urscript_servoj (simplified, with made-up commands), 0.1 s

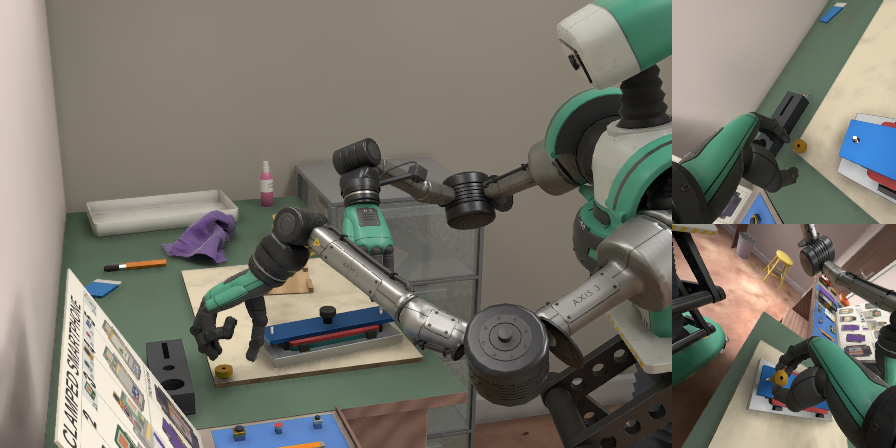R joints 59 36 -42 107 89 -91 -45, 442 -67 87, 1 -1 -100, -20 98 -1, 19, tips 15 30 124, 24 64 125, 6 64 125, -10 42 56, -22 42 51. L joints 66 25 -48 85 34 -78 30, 652 105 59, 2 5 -100, -98 17 -1, 39, tips 15 -20 124, 23 -73 125, 6 -74 125, -10 -40 66, -21 -39 59. Torso joints 203. Base. Camera 467 1238 599, 3 -96 -29, -100 -3 0
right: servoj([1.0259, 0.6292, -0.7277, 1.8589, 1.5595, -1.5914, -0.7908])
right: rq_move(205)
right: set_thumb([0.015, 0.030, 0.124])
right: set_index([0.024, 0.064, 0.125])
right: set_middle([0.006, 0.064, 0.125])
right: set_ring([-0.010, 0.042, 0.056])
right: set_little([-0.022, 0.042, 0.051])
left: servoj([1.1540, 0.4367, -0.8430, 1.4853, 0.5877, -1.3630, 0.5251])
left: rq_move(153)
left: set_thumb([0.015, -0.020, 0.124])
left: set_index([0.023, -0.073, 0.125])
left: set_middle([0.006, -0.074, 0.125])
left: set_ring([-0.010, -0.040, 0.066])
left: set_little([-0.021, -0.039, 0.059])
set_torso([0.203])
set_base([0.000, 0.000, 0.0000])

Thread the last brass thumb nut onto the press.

right: servoj([1.0093, 0.6361, -0.7312, 1.8699, 1.5714, -1.5988, -0.8134])
right: rq_move(244)
right: set_thumb([0.017, 0.043, 0.120])
right: set_index([0.023, 0.056, 0.123])
right: set_middle([0.006, 0.058, 0.123])
left: servoj([1.1754, 0.3656, -0.8483, 1.3798, 0.5540, -1.3498, 0.5814])
left: rq_move(152)
left: set_index([0.023, -0.074, 0.125])
left: set_ring([-0.010, -0.041, 0.066])
set_base([0.000, 0.000, 0.0001])
